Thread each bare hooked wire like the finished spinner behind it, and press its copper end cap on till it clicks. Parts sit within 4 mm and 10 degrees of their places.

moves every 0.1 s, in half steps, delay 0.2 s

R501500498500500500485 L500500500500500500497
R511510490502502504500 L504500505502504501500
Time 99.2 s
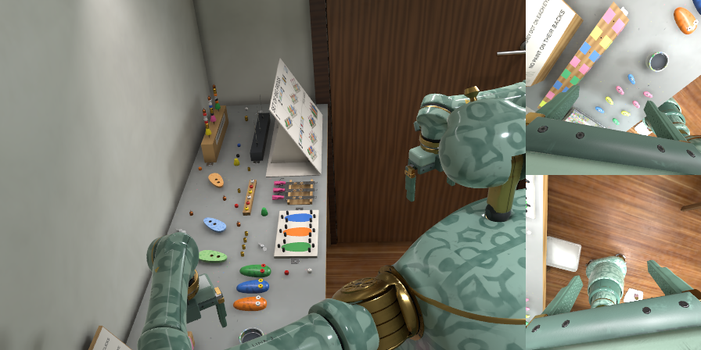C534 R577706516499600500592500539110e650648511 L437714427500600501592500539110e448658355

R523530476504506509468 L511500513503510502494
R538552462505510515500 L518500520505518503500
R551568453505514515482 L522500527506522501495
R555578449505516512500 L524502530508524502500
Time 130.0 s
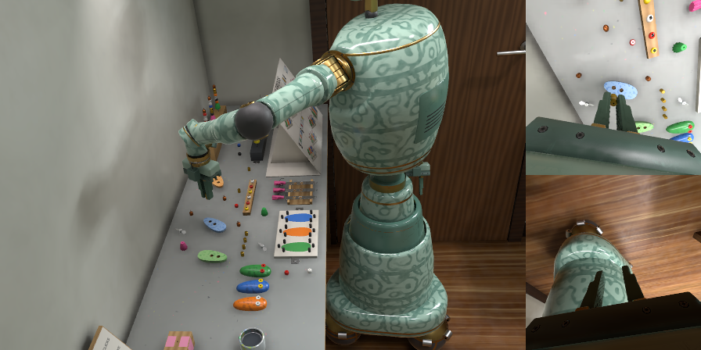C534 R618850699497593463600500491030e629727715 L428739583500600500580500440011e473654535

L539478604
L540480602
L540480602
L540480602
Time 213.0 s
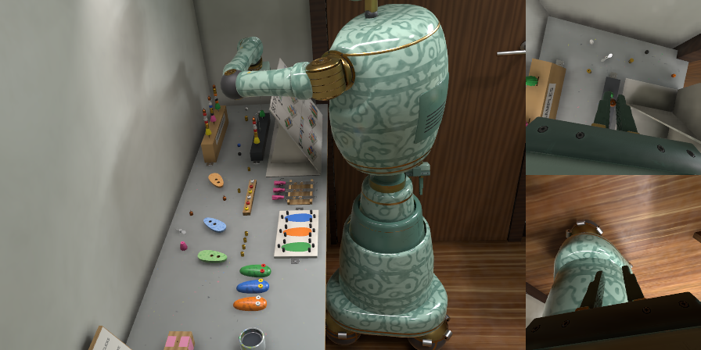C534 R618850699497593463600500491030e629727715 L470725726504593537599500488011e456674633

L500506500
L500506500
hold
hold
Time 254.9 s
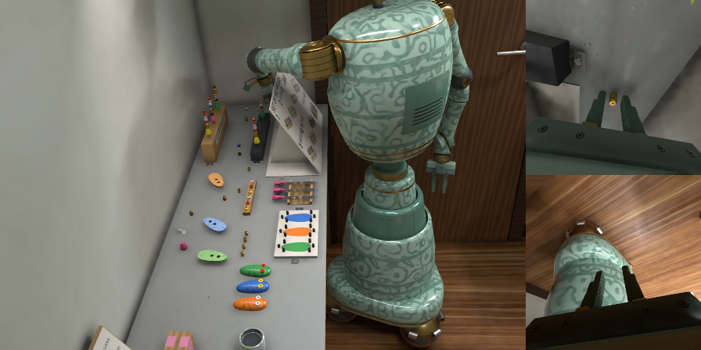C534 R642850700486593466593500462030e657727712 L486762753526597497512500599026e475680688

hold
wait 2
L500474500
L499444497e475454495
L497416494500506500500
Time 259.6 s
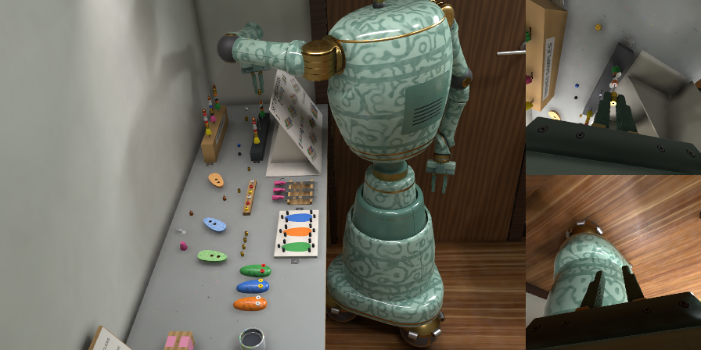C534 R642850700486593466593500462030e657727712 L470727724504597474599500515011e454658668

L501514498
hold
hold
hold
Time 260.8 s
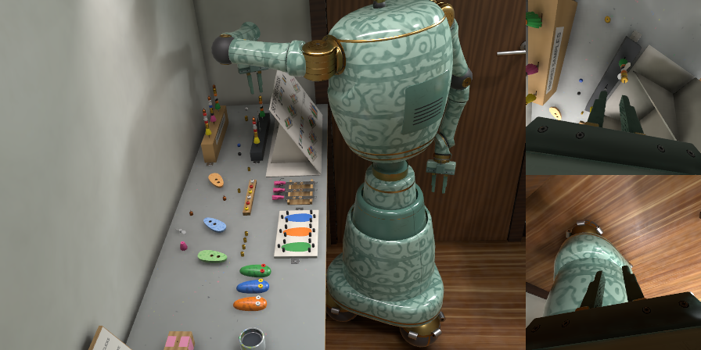C534 R642850700486593466593500462030e657727712 L467723716504598478598500519023e449655658

L457478403510484503500
L456486400510484503500
L455494399510486503500
L455502399508486502500
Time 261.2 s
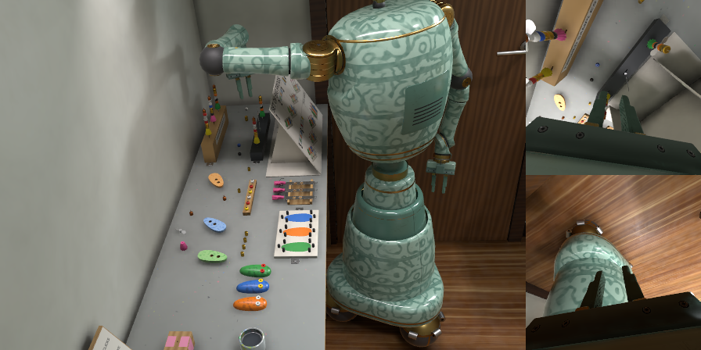C534 R642850700486593466593500462030e657727712 L457717696504599486596500529023e443653633

L455510402507484504500
L457520403509484505500
L457528403509486505500
L456532405509486505500
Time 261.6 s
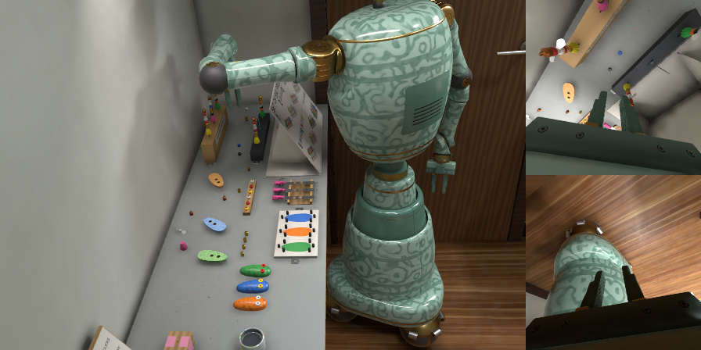C534 R642850700486593466593500462030e657727712 L448717676503600494592500539023e445657607

L458534406509486505500
L457534408509486505500e559520419
L458534406508486507500e562522425
L457534408508486507500e563524435
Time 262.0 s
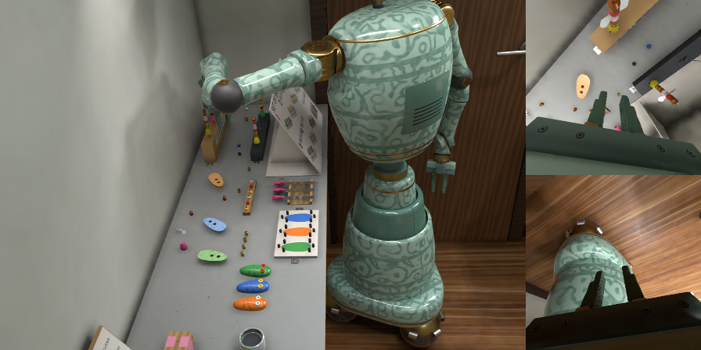C534 R642850700486593466593500462030e657727712 L439723658500600500588500548023e455662585

L457534408508486507500e561524443
L458534406508486507500e563524448
L458534406508486507503e557524457
L458532406508486507500e552526466
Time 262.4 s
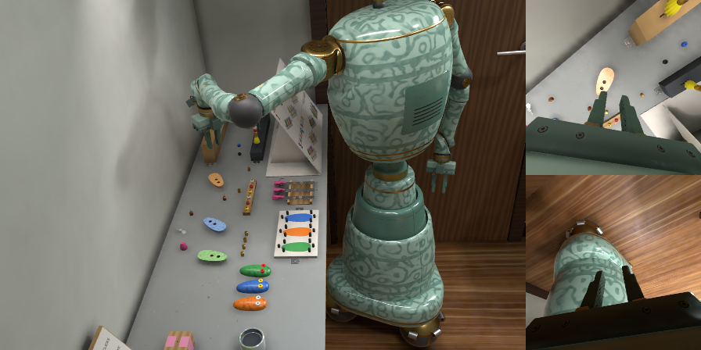C534 R642850700486593466593500462030e657727712 L429731636495600507582500557023e468667570

L457532408508486507500e545526475
L457534408508484507500e543526479
L457534408507484508500e537528484
L457534408507486508500e528530491
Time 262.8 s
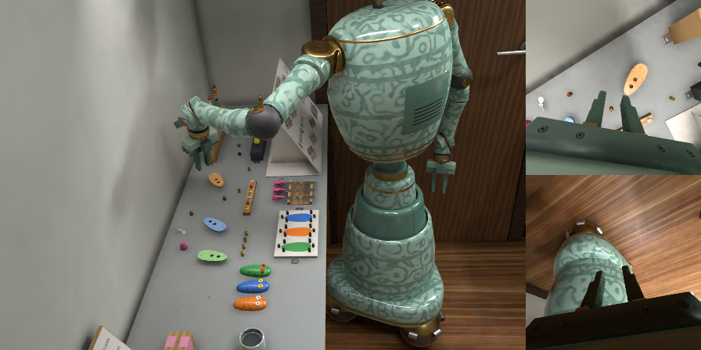C534 R642850700486593466593500462030e657727712 L421737619490599512577500564026e479672563

L458532413507488508500e521528496
L469530433505490507500e514524499
L480526458501492505500e505520503
L489516480
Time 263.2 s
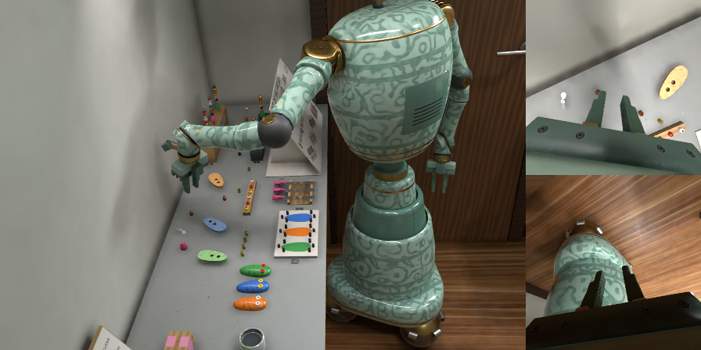C534 R642850700486593466593500462030e657727712 L411744600484597516569499572026e485678560

hold
L500498500500500500500
hold
hold
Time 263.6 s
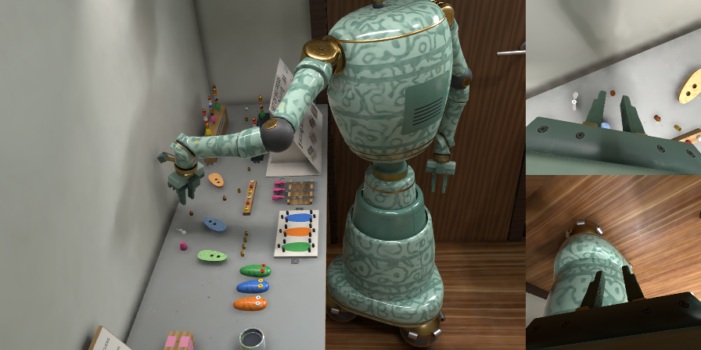C534 R642850700486593466593500462030e657727712 L407749592481597517566500575026e486681561

hold
hold
L499520502
L498542503
L498554503e493524512
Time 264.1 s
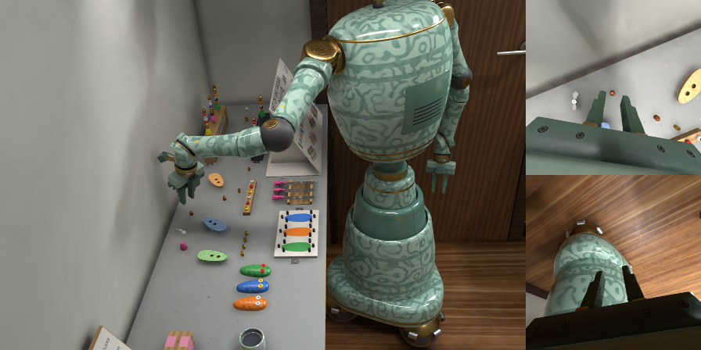C534 R642850700486593466593500462030e657727712 L407749592481597517566500575026e486681561

L500550504e496524511
L501540503e497520510
L500528500e498516508
L500516500
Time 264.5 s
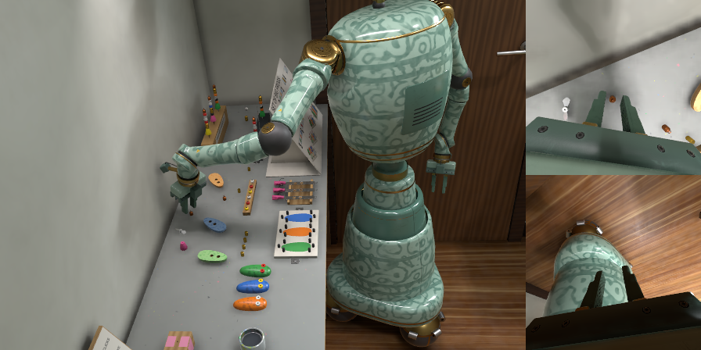C534 R642850700486593466593500462030e657727712 L407760593481597517566500575026e484685563

L500508500
hold
hold
hold
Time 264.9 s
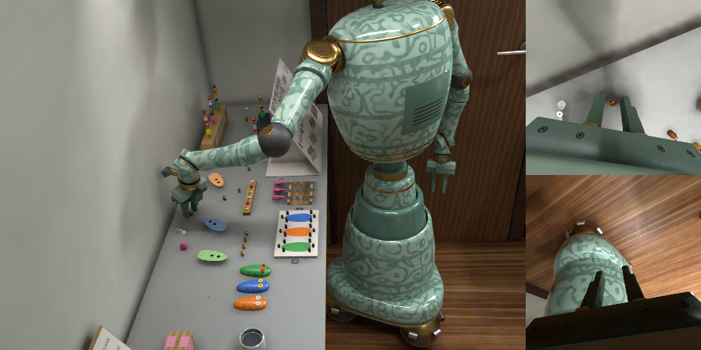C534 R642850700486593466593500462030e657727712 L407763593481597517566500575026e484687564

L500498500500500500474
hold
hold
hold
hold
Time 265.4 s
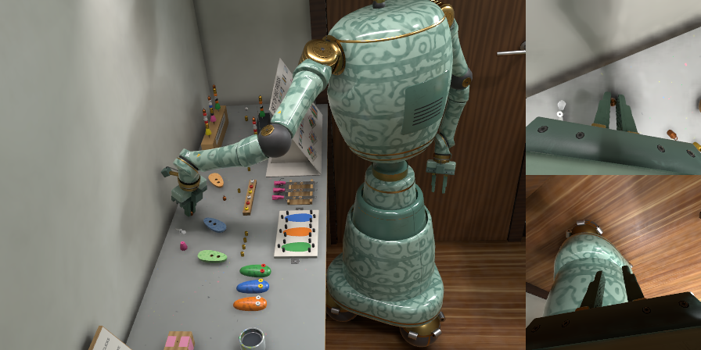C534 R642850700486593466593500462030e657727712 L407763593481597517566500575011e484687564

hold
L500472500
L502444504500502500500
L512426523500506500500e510468483
L521426547500512500500e508472486
L532442572500518500500e503476490
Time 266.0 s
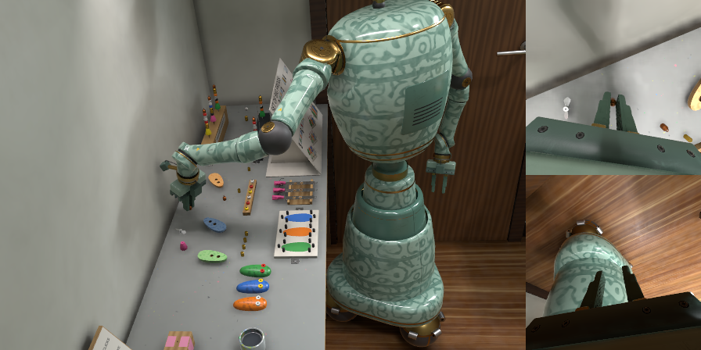C534 R642850700486593466593500462030e657727712 L407757593481597517566500575011e484684563

L541462589501524498500e495482497
L545472598501526498500e487484502
L545474601501526498500e479488508
L547474602500526500500e475488511
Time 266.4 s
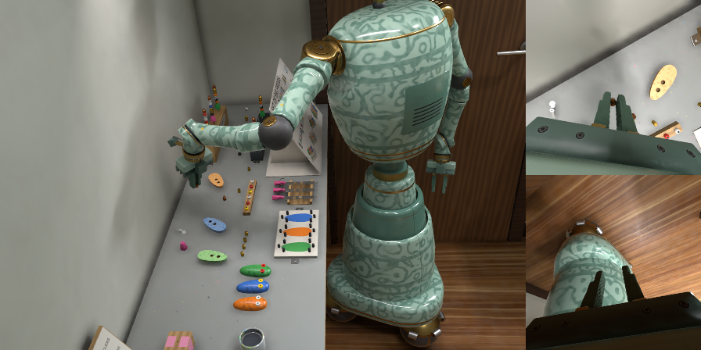C534 R642850700486593466593500462030e657727712 L415745609483597519576500564011e485679561

L546474599500526500500e468486516
L546476599501526498500e460484521
L545474601501528498500e454484527
L545474598501526498500e449480533
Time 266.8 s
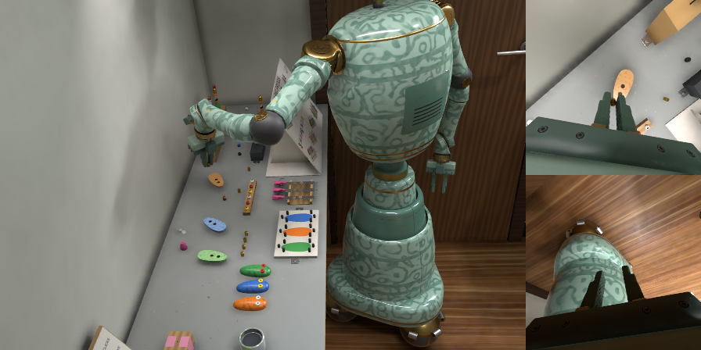C534 R642850700486593466593500462030e657727712 L423740627486597521586501551011e480676563

L545474598501526498500e445478539
L546476599500526500500e441480549
L546472599502526501500
L546472596503526499500
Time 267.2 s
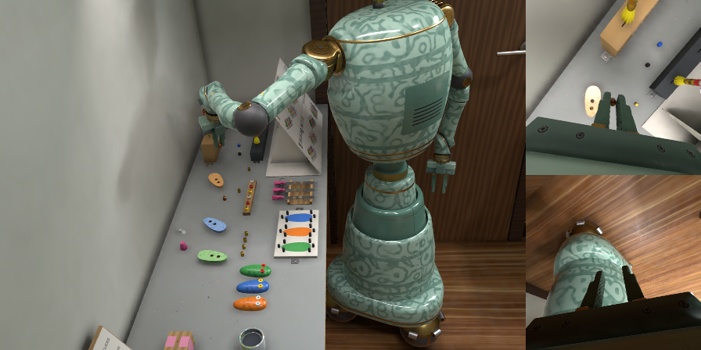C534 R642850700486593466593500462030e657727712 L434734650492597524595500532011e469672570

L546474596501526498500
L545476601500526500500
L544476600500526500500
L545478598503526499500
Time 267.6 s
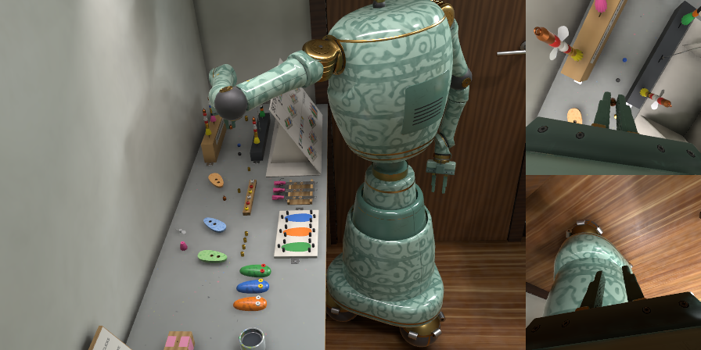C534 R642850700486593466593500462030e657727712 L443729668496597525599500515011e456665584

L547480597503526499500
L546482599502526501500
L545482601500526500500e476460613
L546484599500526500500e487462613
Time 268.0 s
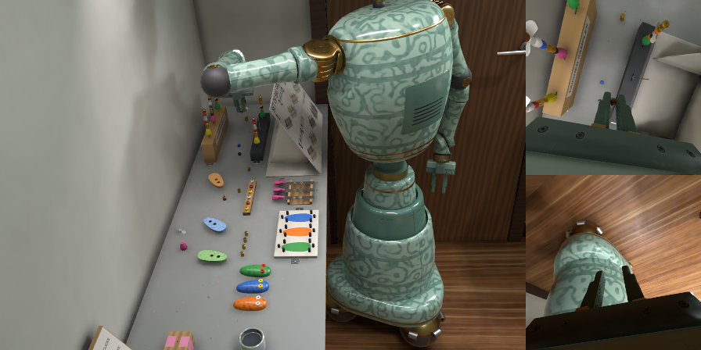C534 R642850700486593466593500462030e657727712 L454725692501597526600500494011e446657604

L545486598501526498500e497470612
L545488598503526499500
L543492592503524499500
L531502569502518501500
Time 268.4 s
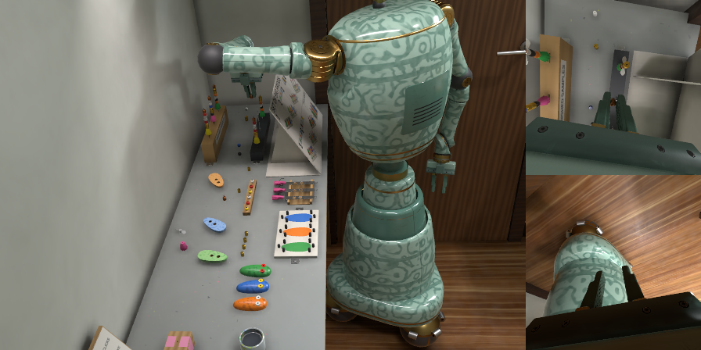C534 R642850700486593466593500462030e657727712 L464722713507597524597500475011e443649629

L519512543502512501500
L507510520
L503506506
L502500501500500500500
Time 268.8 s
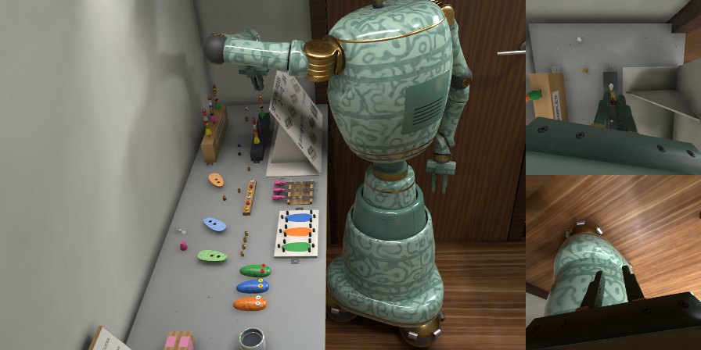C534 R642850700486593466593500462030e657727712 L471723726509597524593500464011e445648645

hold
L498498499
hold
hold
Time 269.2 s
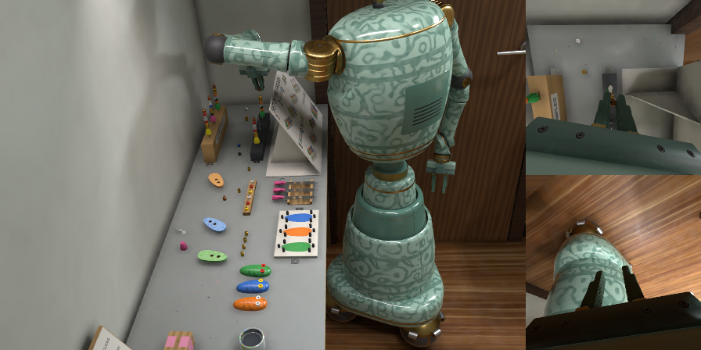C534 R642850700486593466593500462030e657727712 L471723726509597524593500464011e445649647

hold
L499504497
L499510495
L500514496
L501514498
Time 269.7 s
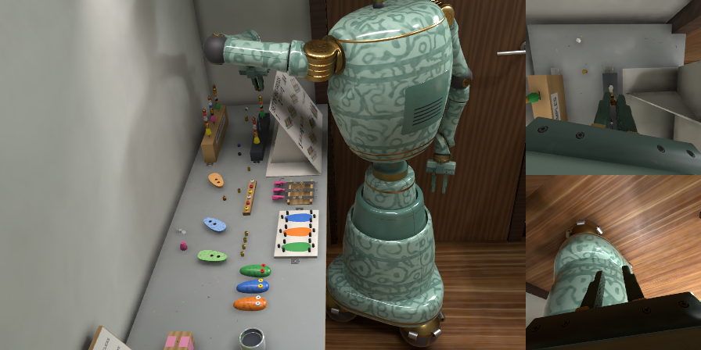C534 R642850700486593466593500462030e657727712 L471724726509597524593500464011e445649646

L502510501
L501508503
L499506502
L500506500
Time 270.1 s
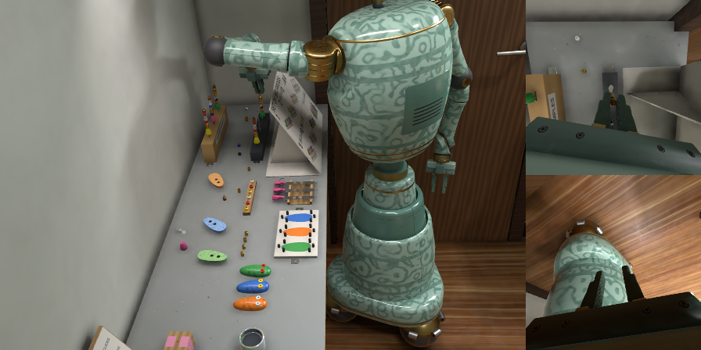C534 R642850700486593466593500462030e657727712 L471727726509597524593500464011e445651647

hold
hold
hold
L501504498
L499510497
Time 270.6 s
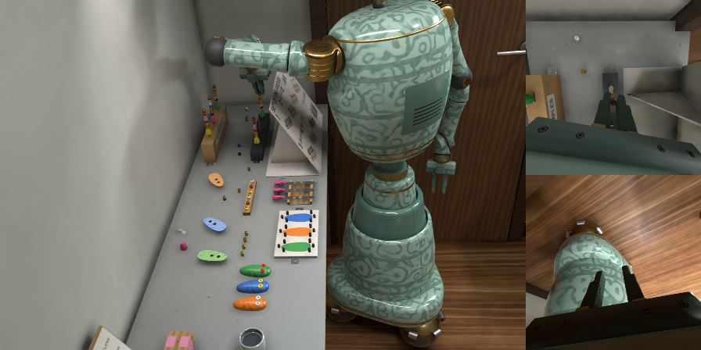C534 R642850700486593466593500462030e657727712 L471728726509597524593500464011e445651647

L499514497
L499518497
hold
hold
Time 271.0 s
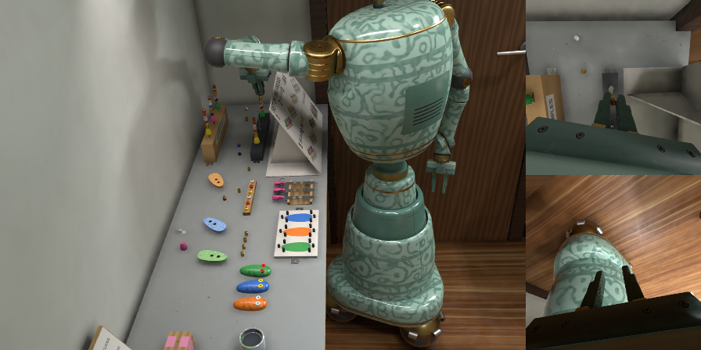C534 R642850700486593466593500462030e657727712 L471728726509596525593500464011e445652647

L498516499
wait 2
L499502497
L499492497
L500490500
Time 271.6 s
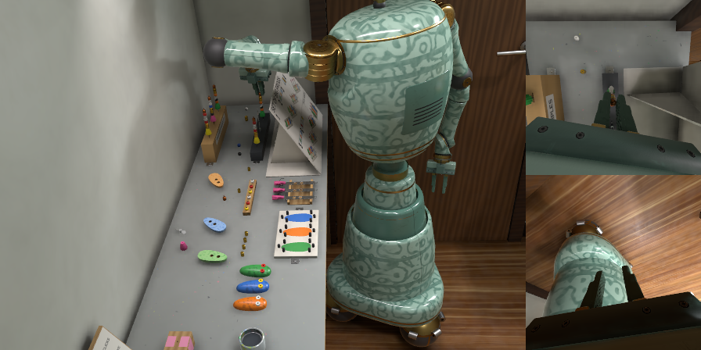C534 R642850700486593466593500462030e657727712 L471729726509597524593500464011e445652647

hold
hold
L500498500
hold
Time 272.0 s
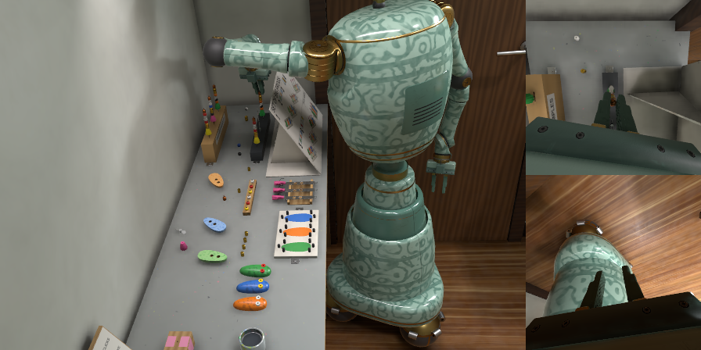C534 R642850700486593466593500462030e657727712 L471727726509597524593500464011e445651647

hold
L500502500
L500506500500500500511
hold
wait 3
